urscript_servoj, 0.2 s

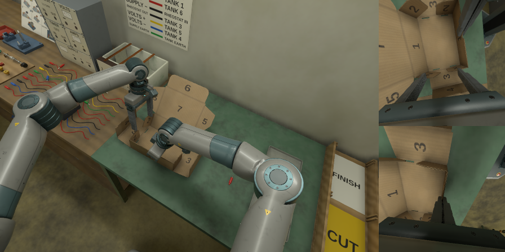R joints 104 11 -109 94 -75 55 -4, 596 101 920, 4 31 -95, -99 13 0, 3. L joints 92 29 -84 67 96 -100 -60, 713 220 964, -13 -6 -99, -98 16 12, 101. Torso joints 650. Base. Camera 244 -118 1687, 59 14 -80, 36 -93 10
servoj([1.8167, 0.1918, -1.9086, 1.6385, -1.3165, 0.9521, -0.0771]) # right
rq_move(250) # right
servoj([1.6053, 0.5055, -1.4696, 1.1766, 1.6828, -1.7491, -1.0390]) # left
rq_move(54) # left
set_torso([0.650])
set_base([0.000, 0.000, 0.0000])

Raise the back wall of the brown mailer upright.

servoj([1.8079, 0.1848, -1.9200, 1.6318, -1.3256, 0.9460, -0.0605]) # right
rq_move(252) # right
servoj([1.5777, 0.5858, -1.4570, 1.3441, 1.6732, -1.7080, -0.9488]) # left
rq_move(65) # left
set_torso([0.649])
set_base([0.000, 0.000, 0.0003])
